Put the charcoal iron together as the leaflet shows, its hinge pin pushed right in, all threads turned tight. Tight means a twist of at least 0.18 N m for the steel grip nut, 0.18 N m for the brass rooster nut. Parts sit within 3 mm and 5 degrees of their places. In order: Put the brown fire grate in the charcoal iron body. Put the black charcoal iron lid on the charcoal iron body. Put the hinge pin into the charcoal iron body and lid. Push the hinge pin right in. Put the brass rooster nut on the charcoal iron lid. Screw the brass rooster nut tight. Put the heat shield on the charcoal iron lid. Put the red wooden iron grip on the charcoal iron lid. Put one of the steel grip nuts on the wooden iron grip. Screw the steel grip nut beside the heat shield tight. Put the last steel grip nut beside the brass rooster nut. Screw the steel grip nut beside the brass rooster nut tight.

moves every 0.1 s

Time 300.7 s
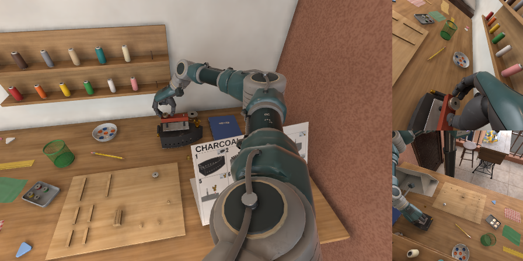C545 R464631409500600500401500510034t515522625i524572626m507571625r490541566l479540559e536568347 E440545

R500498498500461501500
R500498497500477500500
hold
R502498497
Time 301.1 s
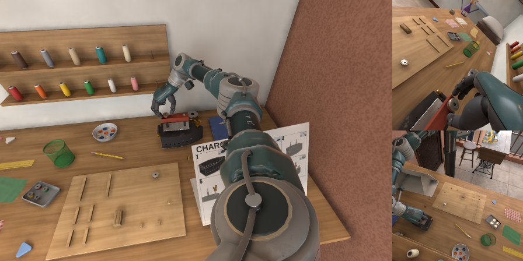C545 R464631409499600500405500468034t515522625i524572626m507571625r490541566l479540559e523571348 E440545

hold
R500500498500500500500t500503500i500496500m500498500
Rt500506500i500493500m500493500
R500501497t500506500i500493500m500495500
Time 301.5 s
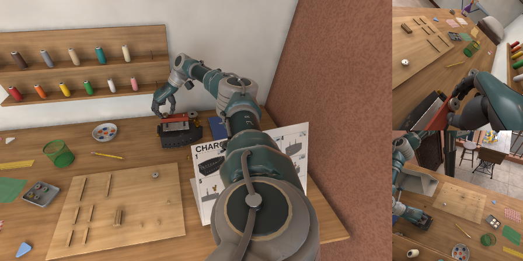C545 R463631409500600500405500468031t515524625i524570626m507570625r490541566l479540559e522571349 E440545

Rt500506500i500493499m500495500
Rt500503500i500497499
R501499498t500504499i499496499m499497499
Rt501510497i499494498m499495498r500500497l500500498
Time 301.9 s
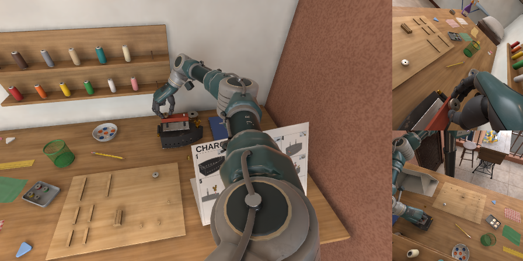C545 R464632409500600500405500468021t515529625i524565626m507566626r490541566l479540559e523571349 E440545

Rt501515495i498491497m499493497
R501499498500501500500r500500497l501500497
R501499498500510500500i498490497m500492497r500500497
R501499498501521500500l501501498
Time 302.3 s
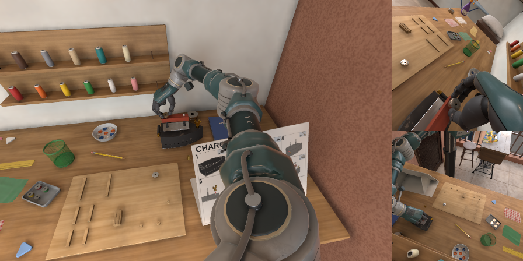C545 R464632409500600500405500469018t515531624i524564625m506565625r490541563l479540557e525571349 E440545

R501499497501528500500t501514496m500493498r500500497l500500498
R502499498500530500500l500500498
R501499498500531500500r500501497l500500498
R501500498501531500500
